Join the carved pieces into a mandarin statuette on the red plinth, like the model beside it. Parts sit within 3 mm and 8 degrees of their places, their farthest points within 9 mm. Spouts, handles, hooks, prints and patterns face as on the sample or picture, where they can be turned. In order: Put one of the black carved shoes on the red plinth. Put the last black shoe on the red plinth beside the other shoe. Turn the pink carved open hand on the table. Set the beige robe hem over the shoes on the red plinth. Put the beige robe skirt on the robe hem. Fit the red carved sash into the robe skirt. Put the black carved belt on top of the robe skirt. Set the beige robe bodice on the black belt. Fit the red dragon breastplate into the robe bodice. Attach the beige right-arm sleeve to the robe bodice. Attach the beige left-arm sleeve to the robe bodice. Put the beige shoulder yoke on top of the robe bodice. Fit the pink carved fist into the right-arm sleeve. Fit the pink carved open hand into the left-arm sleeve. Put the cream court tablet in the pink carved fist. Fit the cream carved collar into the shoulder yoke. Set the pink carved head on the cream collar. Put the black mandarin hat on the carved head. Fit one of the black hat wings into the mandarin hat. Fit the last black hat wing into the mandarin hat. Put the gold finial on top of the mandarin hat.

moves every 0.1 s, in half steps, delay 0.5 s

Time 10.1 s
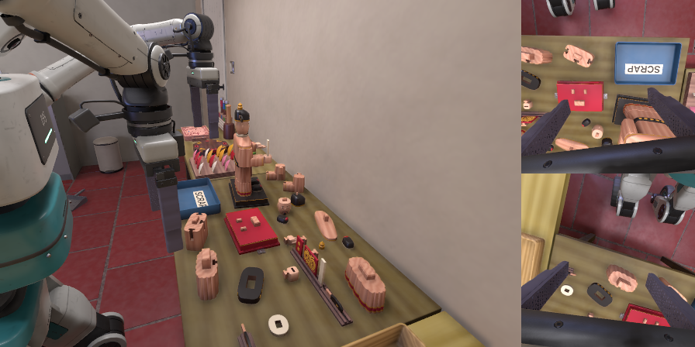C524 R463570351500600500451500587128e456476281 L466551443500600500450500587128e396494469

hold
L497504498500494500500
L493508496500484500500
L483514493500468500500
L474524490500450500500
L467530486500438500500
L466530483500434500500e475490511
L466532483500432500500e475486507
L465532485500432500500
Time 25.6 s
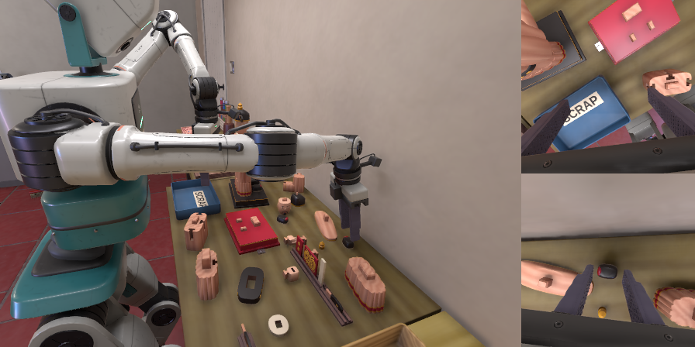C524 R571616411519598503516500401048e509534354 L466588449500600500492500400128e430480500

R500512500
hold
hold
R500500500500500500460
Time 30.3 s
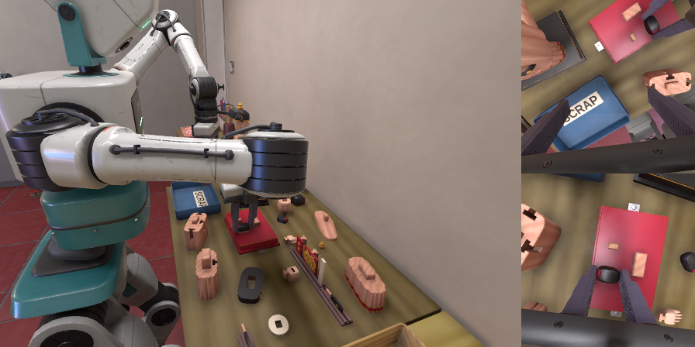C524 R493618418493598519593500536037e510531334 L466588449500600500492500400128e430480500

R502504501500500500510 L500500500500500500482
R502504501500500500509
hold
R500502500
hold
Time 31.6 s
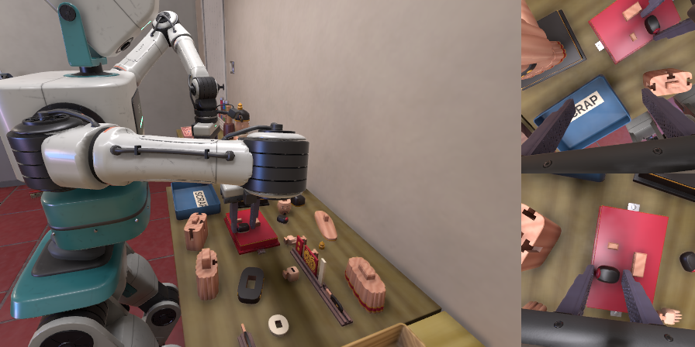C524 R494617418493598519593500536046e510531334 L466588449500600500492500400110e430481501

R561500542490466494500 L473504540e450554539
R563500543491464492500 L485502522e475536520
R563500543492464491500 L492500509501498503500
R561508542494466490500
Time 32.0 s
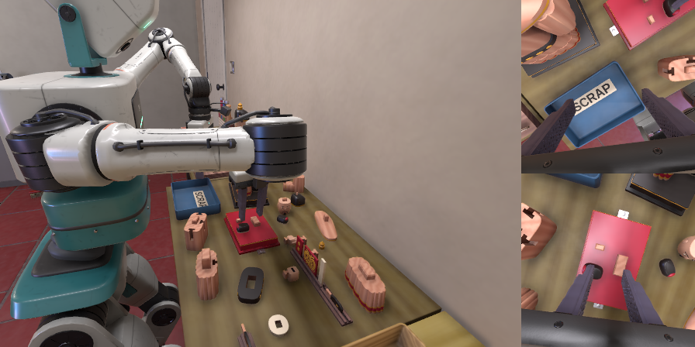C524 R500609423493599514588500548046e511527338 L458589462501600500493500400110e419491516

R560520541494468490500
R547530531495476493500
R527536518499486495500
R512528507 L501500498
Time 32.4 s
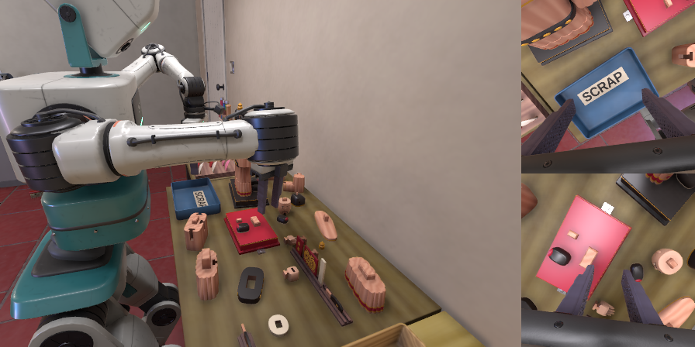C524 R514609432494600504572501570046e509527354 L453590470500600500493500400110e407504526

R503514502
hold
R500500500
hold
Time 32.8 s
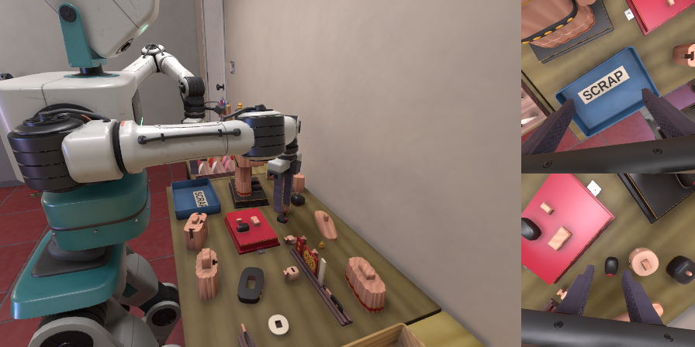C524 R525613440499600499556501583046e506531368 L453590470500600500494500400110e406504526

R500498500500500500485
hold
R500500500
hold
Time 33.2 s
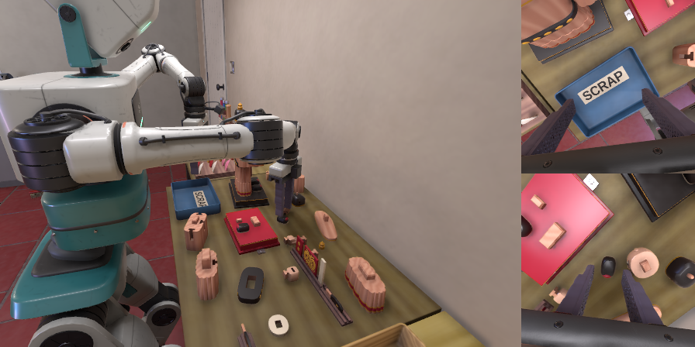C524 R525616440500600500555500584046e505533370 L453590470500600500494500400110e407504526

hold
hold
R500504500
R499512502500502500500
R497518501500504500500
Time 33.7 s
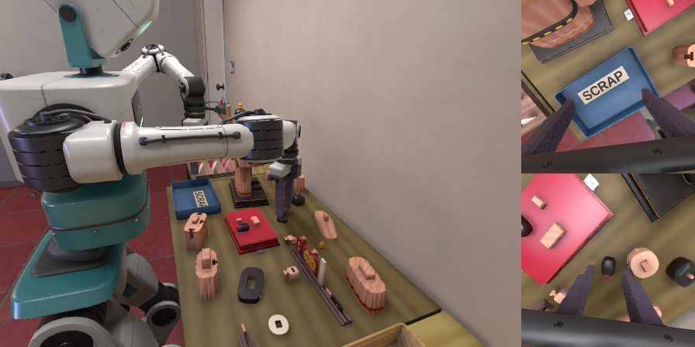C524 R525616440500600500555500584038e505533370 L453590470500600500494500400110e407504526

R497522501
R498522499500502500500
R500520500
R500520500
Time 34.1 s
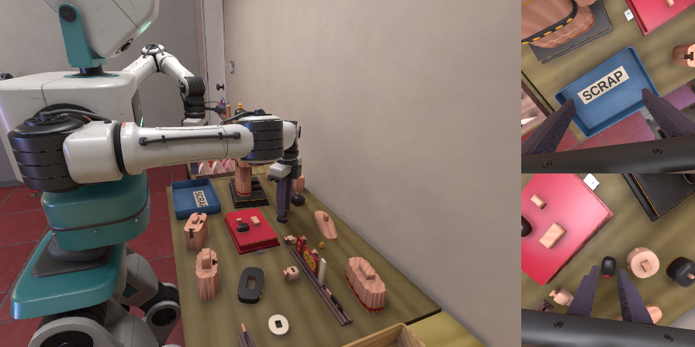C524 R525617440500600500555500583031e505533369 L453590470500600500494500400110e407504526

R500522500
R500518500
R500510500
R500502500
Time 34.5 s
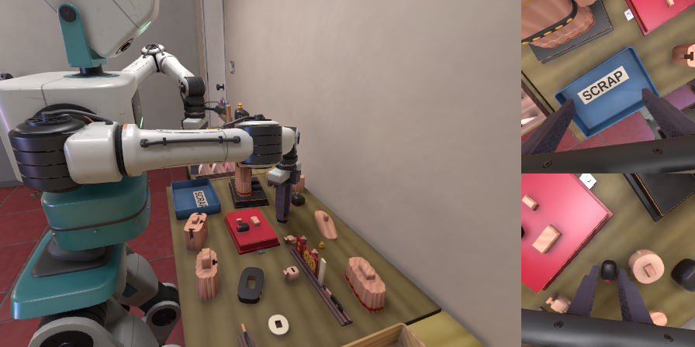C524 R525621440500600500557500582031e505536370 L453590470500600500494500400110e407504526

hold
hold
R500498500501500498469
hold
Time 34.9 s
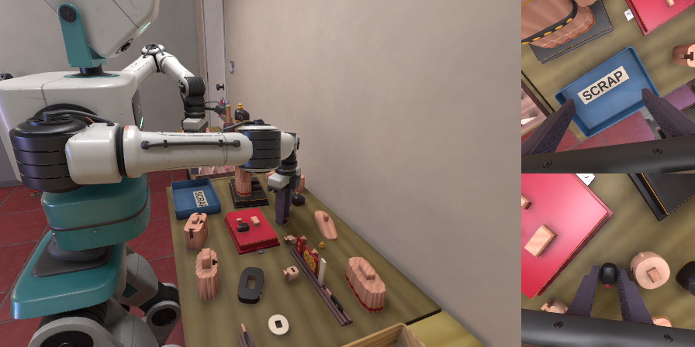C524 R525625440500600500557500582031e504538371 L453590470500600500494500400110e407504526

R502500501500500500500
hold
hold
hold
R500492500
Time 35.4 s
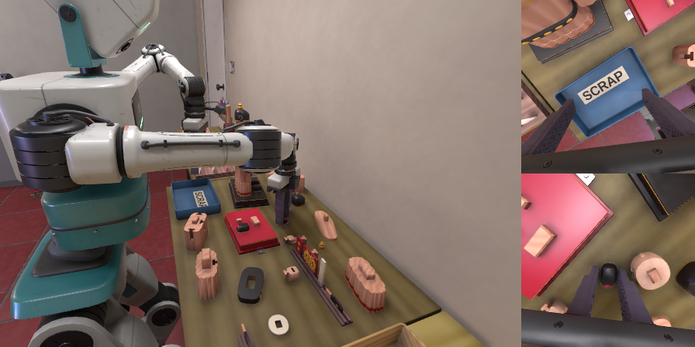C524 R525625440501600500557499582031e504538370 L453590470500600500494500400110e407504526

R500478500
R497460498500508500500
R487446495500522500500
R477444492500538500500
R467458488499554502500
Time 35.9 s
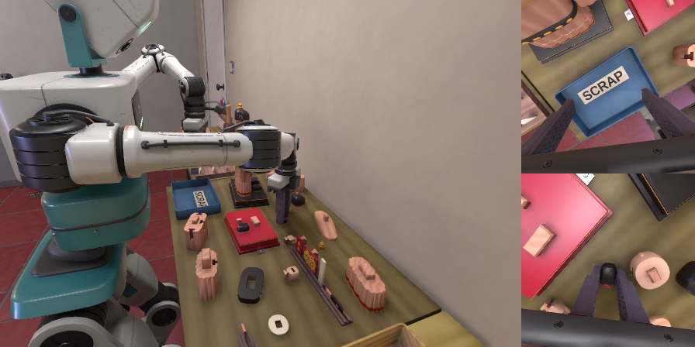C524 R525625440500600500557500582026e504538371 L453590470500600500494500400110e407504526

R463474488499566502500
R461484487499568502500
R461490484499568502500
R461492484500570500500e503478486
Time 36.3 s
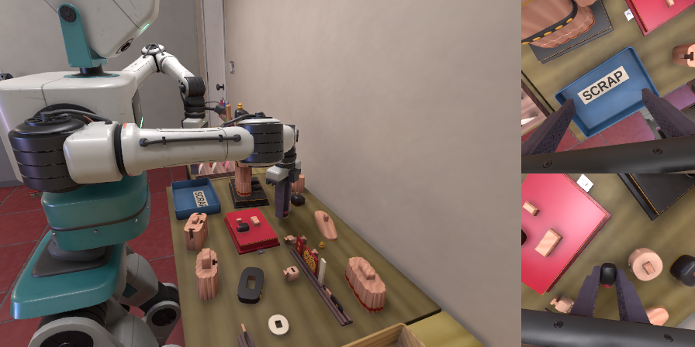C524 R524617440501600500563499578026e506533368 L453590470500600500494500400110e407504526

R462492485500570500500
R461490487499568502500
R460492486499568502500
R461490487500570500500
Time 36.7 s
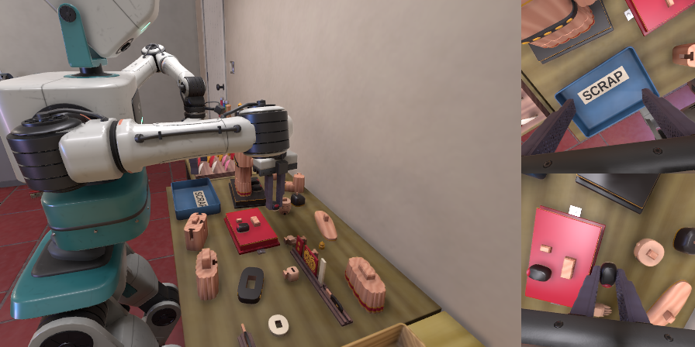C524 R516610437500600500591500542026e507528364 L453590470500600500494500400110e407504526

R463490488500570500500
R461490487500568500500
R461492487500568500500
R461494487500570500500
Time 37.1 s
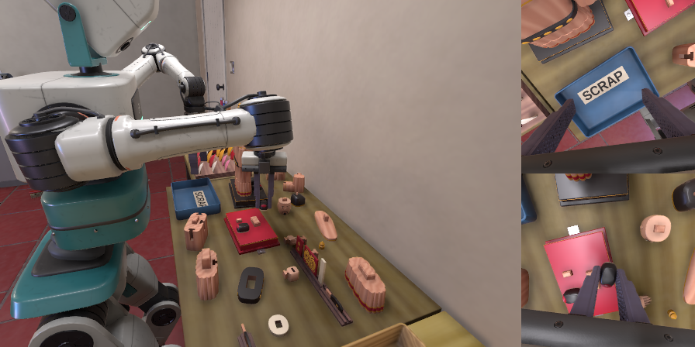C524 R508608434500600500600500491026e508524361 L453590470500600500494500400110e407503526

R464504486499568502500e498488499
R466522487499562502500e498494503
R474532492500546500500
R486536497500522500500
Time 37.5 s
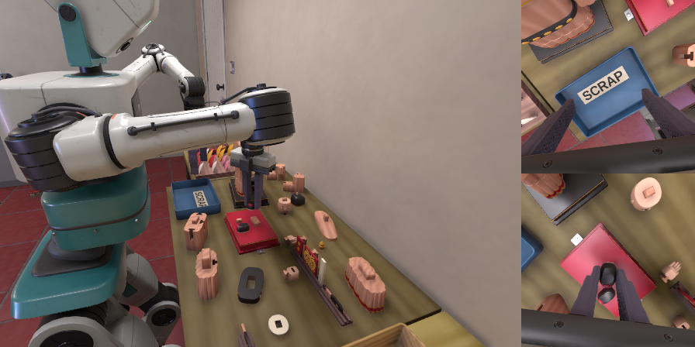C524 R499606431500600500582500443026e508521359 L453590470500600500494500400110e407503526

R497528498500508500500
R500512500
R500502500
hold
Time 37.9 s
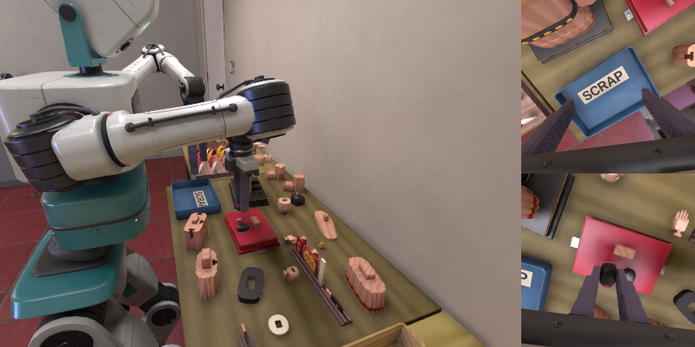C524 R491608429500600499545500411026e507518359 L453590470500600500494500400110e407504526

hold
R499506502
R497510501502498501500
R497512501
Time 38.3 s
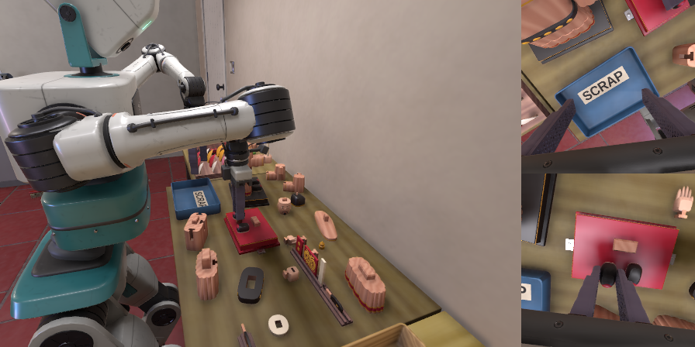C524 R490613428500600500535500406026e508520360 L453590470500600500494500400110e407504526

R500510500
R502512501
R502514501
R500518500
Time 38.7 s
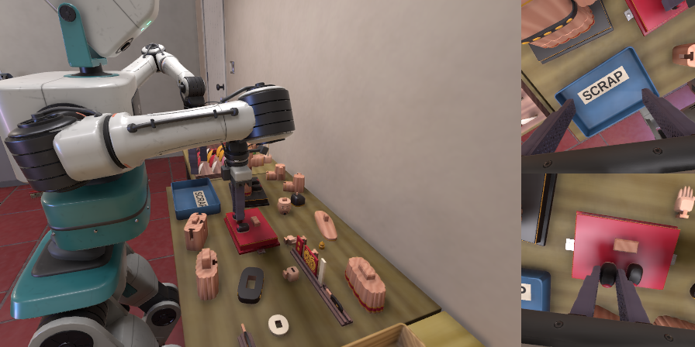C524 R489614428500600500535500406026e507521360 L453590470500600500494500400110e407504526

R500522500
R500512500
R500504500
R500502500
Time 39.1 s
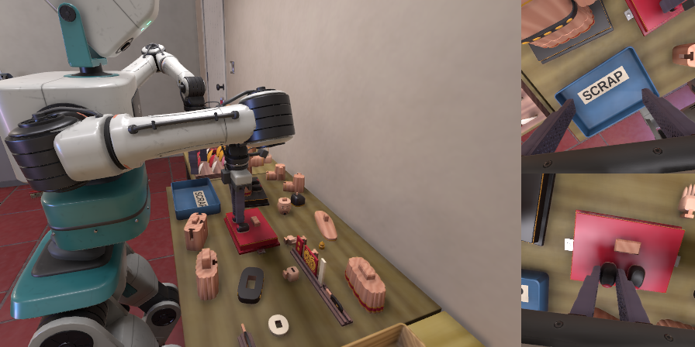C524 R489616428500600500536500407026e508522360 L453590470500600500494500400110e407504526

hold
hold
R500502500500500500510
R500502500500500500509
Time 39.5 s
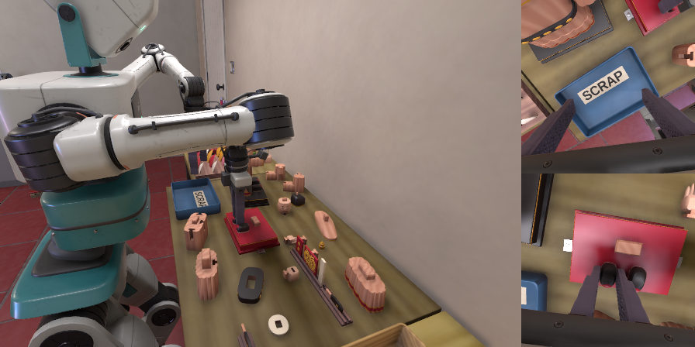C524 R489618428500600500536500407026e508523361 L453590470500600500494500400110e407504526

hold
hold
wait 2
R500492500
R500480500
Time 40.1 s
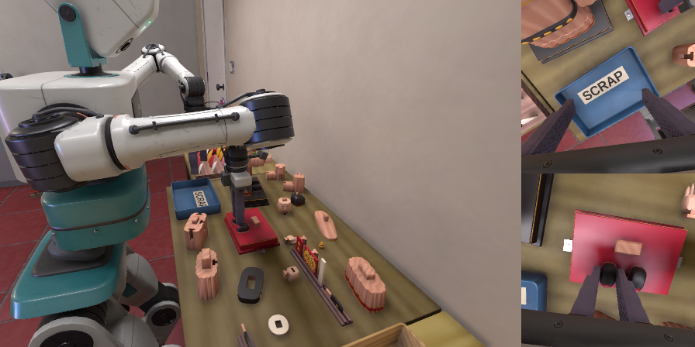C524 R489618428500600500536500407027e508523361 L453590470500600500494500400110e407504526

R510466494
R529458485
R553464472
R575486462
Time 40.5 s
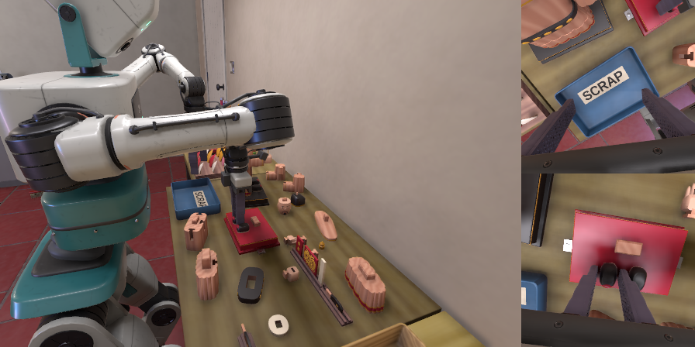C524 R489618428500600500536500407035e508523361 L453590470500600500494500400110e407504526

R587500457500498500500
R588506454
R588506454
R585510456498500499500
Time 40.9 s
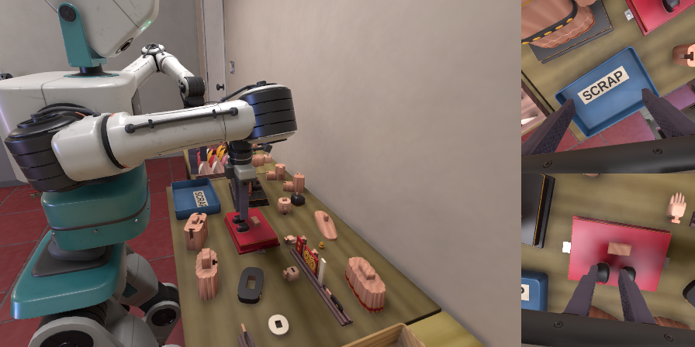C524 R494611426500600500536500407035e508520357 L453590470500600500494500400110e407504526

R565516466
R536522481
R516518493
R505510499
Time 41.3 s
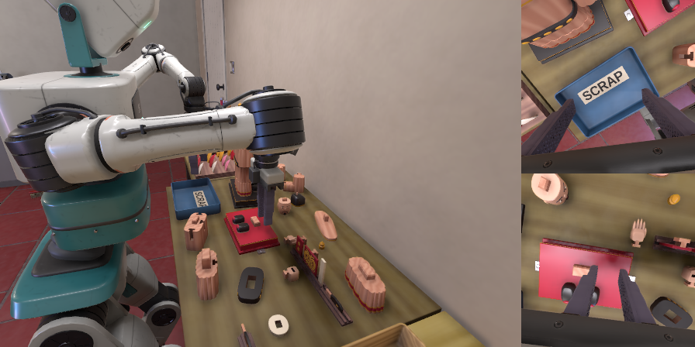C524 R512610417500600500536501407035e510520346 L453590470500600500494500400110e407504526

hold
hold
R499498502500498500500
hold
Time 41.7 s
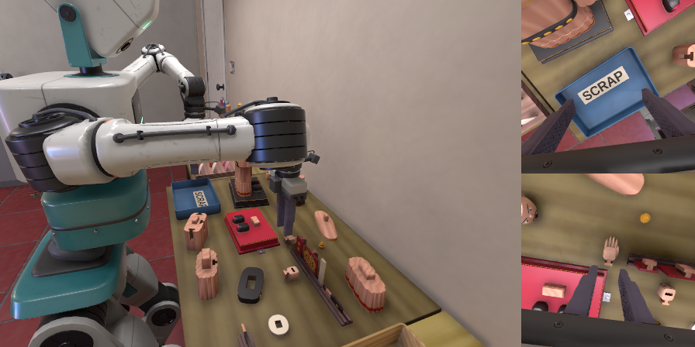C524 R524614410500600500537500407035e510523340 L453590470500600500494500400110e407504526

R500500500
R500504500
R497512501
R496522502500502500500
R499532502
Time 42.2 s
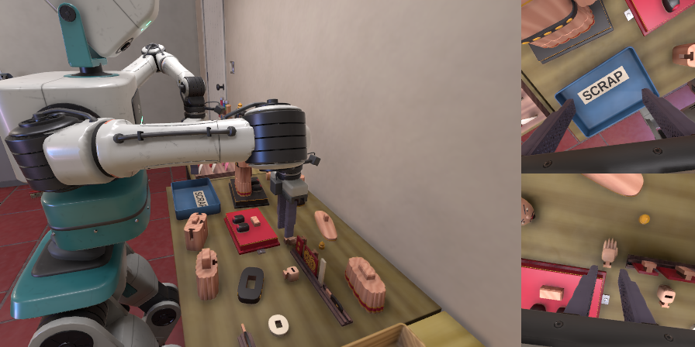C524 R524615410500600500537500407035e510524340 L453590470500600500494500400110e407504526

R499534502
R500528500
R500516500
R500506500
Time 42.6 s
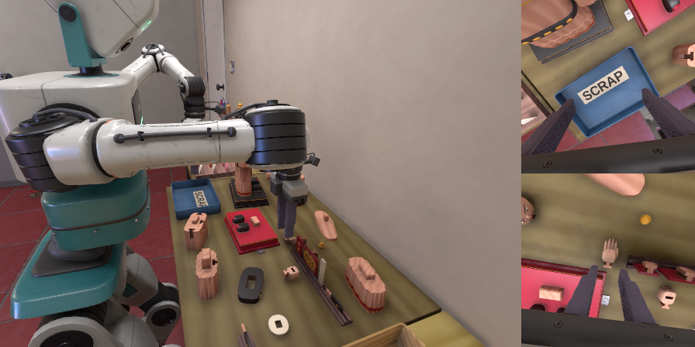C524 R524616410500600500537500407035e510525341 L453590470500600500494500400110e407504526

hold
hold
R500500500500500500465
hold
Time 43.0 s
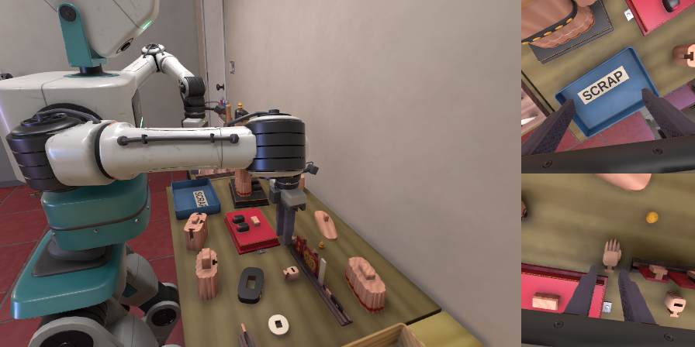C524 R524622411500600500537500407035e511528342 L453590470500600500494500400110e407504526

hold
hold
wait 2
R500492500
R500476500e499482497
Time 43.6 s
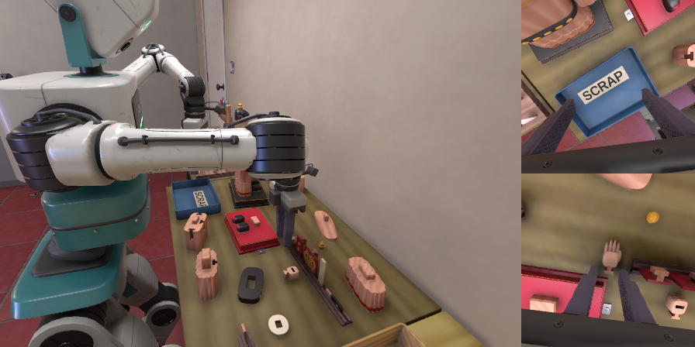C524 R524623411500600500537500407029e511529342 L453590470500600500494500400110e407504526

R504470500500484500500e499478495
R511474501500458500500
R516484504500438500500
R518492505500432500500
R516500504500430500500
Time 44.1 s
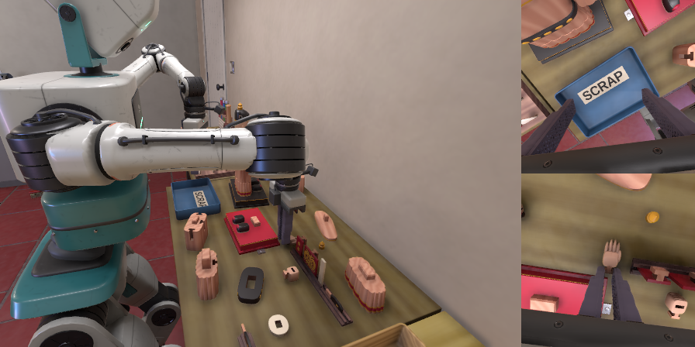C524 R524622411500600500537500407013e511528342 L453590470500600500494500400110e407504526

R519500504500430500500
R519500504500430500500
R518502505500430500500
R516502504500430500500
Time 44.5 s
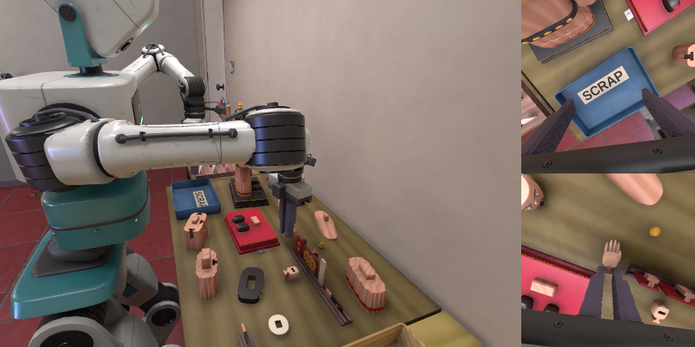C524 R526617411500600500561500420013e510525342 L453590470500600500494500400110e407504526

R517502503500430500500
R519500504499430497500
R519500504499430497500
R518504505500430500500
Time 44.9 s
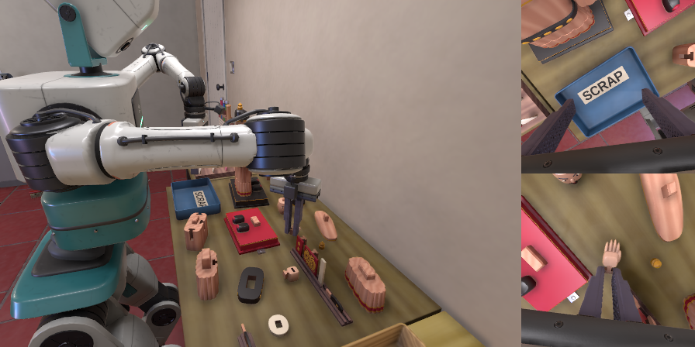C524 R530617412500600500592500462013e511527343 L453590470500600500494500400110e407503526

R516510504499432502500
R511518504500446500500
R508524502500468500500
R504524500500488500500
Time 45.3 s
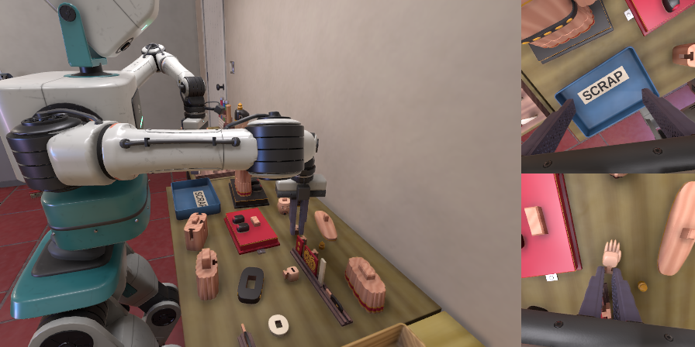C524 R533617413500600500599500514013e511529344 L453590470500600500494500400110e407503526

R500518500500496500500
R500510500e500496504
Re499492502
Le500502500
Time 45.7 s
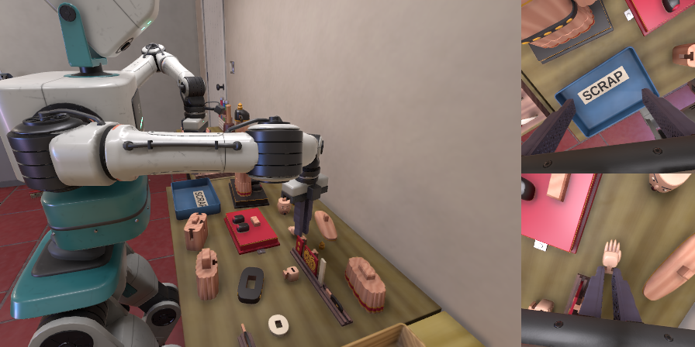C524 R537619414500600500581500558013e510532347 L453590470500600500494500400110e407503526

hold
hold
R500502500500500500540
R500502500500500500540
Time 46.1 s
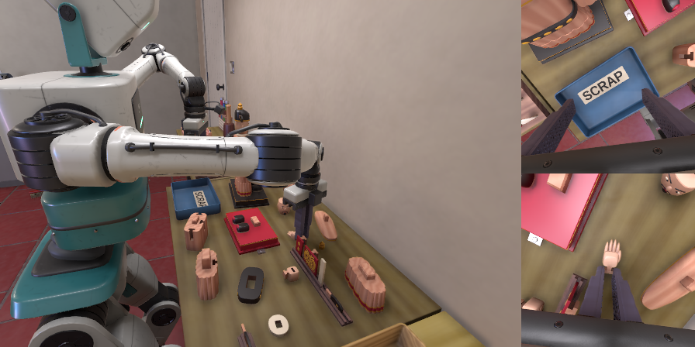C524 R537623414500600500578500563013e510533348 L453590470500600500494500400110e407503526

R500502500500500500540
R500502500500500500540
R500502500500500500540
R500500500500500500540
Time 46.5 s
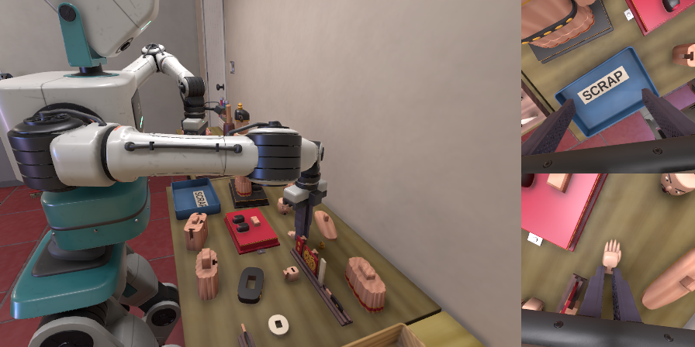C524 R537623414500600500578500563013e510533348 L453590470500600500494500400110e407504526

hold
hold
hold
hold
R500492500
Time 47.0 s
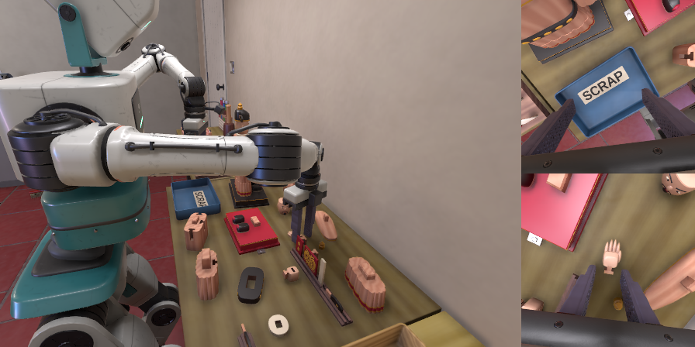C524 R537623414500600500578500563052e510534348 L453590470500600500494500400110e407504526

R500478500
R501456498500502500500
R503430495
R514418480500506500500
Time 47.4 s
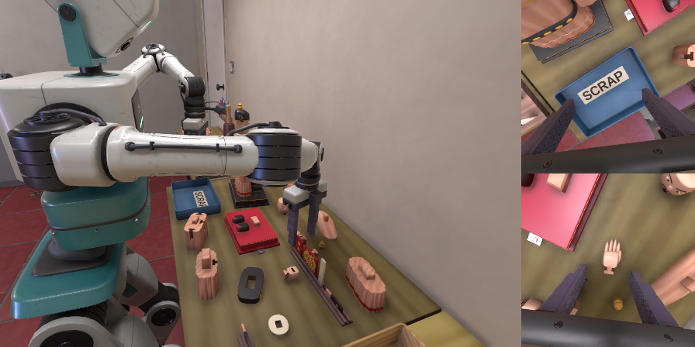C524 R537623414500600500578500563070e510534348 L453590470500600500494500400110e407504526

R527424460500514500500
R541446440500520500500
R551474426499524502500
R555494419499526502500
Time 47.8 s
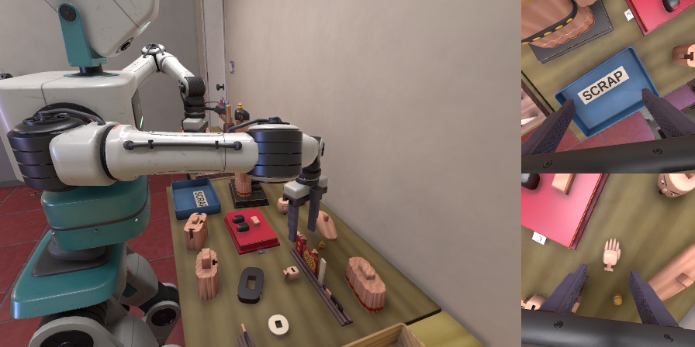C524 R537618414500600500578500563070e510531347 L453590470500600500494500400110e407504526

R555504416500528500500
R556508417500528500500e495502460
R556508417498528499500e496502470
R555506419498526499500e498506476
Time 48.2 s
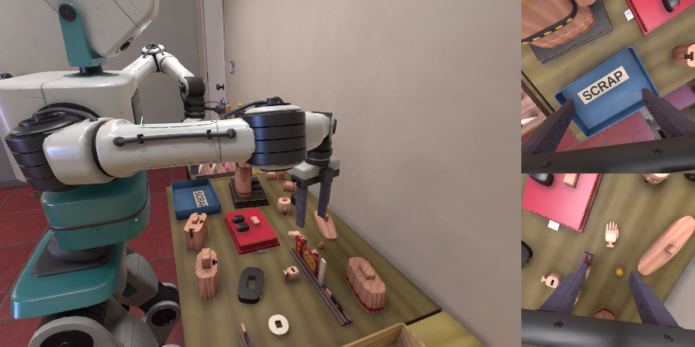C524 R543603406501600500583500555070e510523339 L453590470500600500494500400110e407504526

R551506423500524500500e497508477
R543506437500520500500e496506484
R531504458498514499500
R517502478498508499500
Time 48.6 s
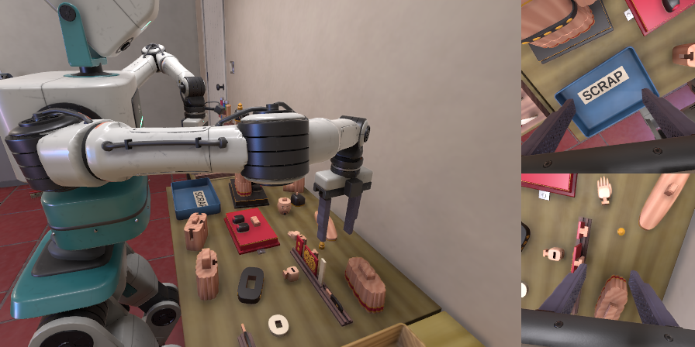C524 R555603388500600500593500537070e509524329 L453590470500600500494500400110e407504526

R507500492
R501500498
hold
hold
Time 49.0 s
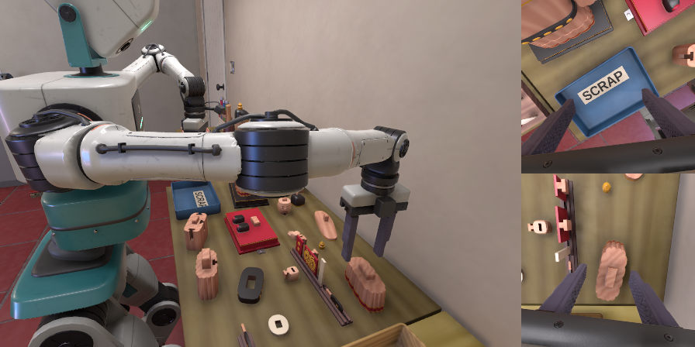C524 R566604372499600500598501519070e509525324 L453590470500600500494500400110e407504526

R499512502501500498500
R498524503
R496538502
R498546503
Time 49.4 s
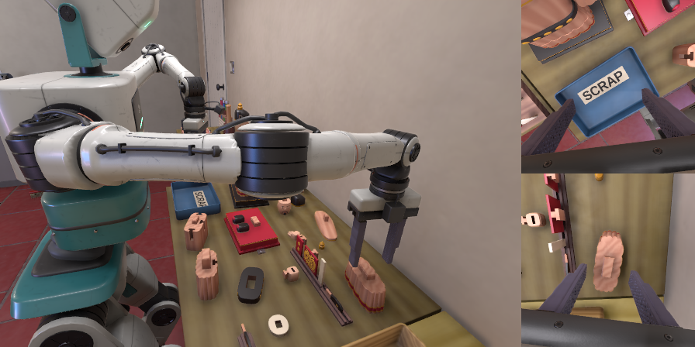C524 R568604368500600500599500516070e509526324 L453590470500600500494500400110e407504526

R500550500500502500500
R500548500
R500540500
R502530501
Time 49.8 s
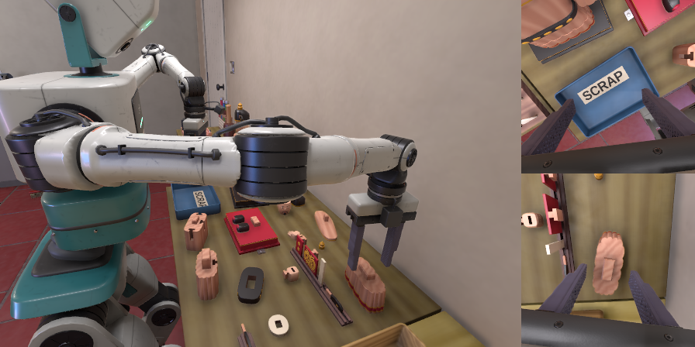C524 R568608369500600500599500516070e509527324 L453590470500600500494500400110e407504526

R500516500
R500504500
hold
hold
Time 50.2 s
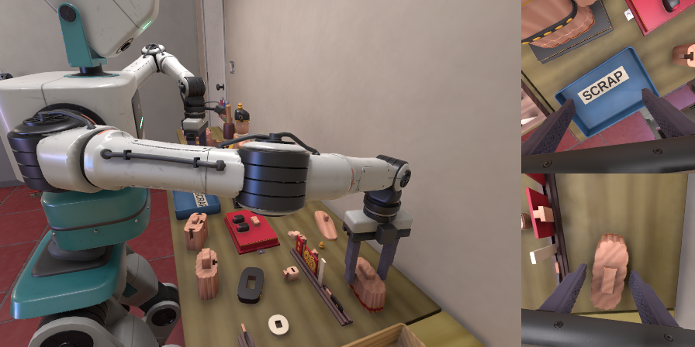C524 R567618369500600500599500515070e509532325 L453590470500600500494500400110e407504526

R500500500500500500460
R500500500500500500460
R500500500500500500460
R500500500500500500460
R500500500500500500490
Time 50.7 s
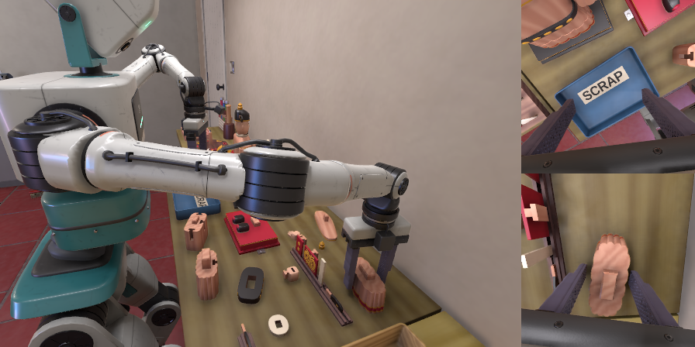C524 R568621369500600500599500515070e509534326 L453590470500600500494500400110e407504526

R500500500500500500490
R500496500500500500490
R500482500
R500462500
R499432502
